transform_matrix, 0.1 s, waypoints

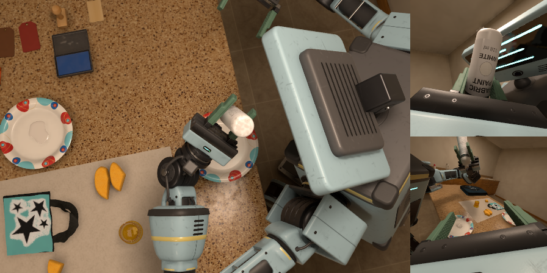R 440 -66 315, -10 99 -7, 89 12 43, 110. L 313 164 448, -22 -80 56, -92 -3 -40, 41. Camera 245 419 1303, 11 -19 -98, -84 -55 1
right matrix: -0.439 0.892 -0.103 0.440 0.016 0.122 0.992 -0.066 0.898 0.434 -0.068 0.315; gripper: 0.110
left matrix: -0.337 -0.916 -0.215 0.313 0.603 -0.035 -0.797 0.164 0.723 -0.399 0.564 0.448; gripper: 0.041

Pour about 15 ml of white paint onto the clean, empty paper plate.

right matrix: -0.439 0.893 -0.101 0.440 0.018 0.122 0.992 -0.065 0.898 0.434 -0.070 0.314
left matrix: -0.373 -0.898 -0.233 0.312 0.407 0.067 -0.911 0.151 0.834 -0.435 0.341 0.235; gripper: 0.031
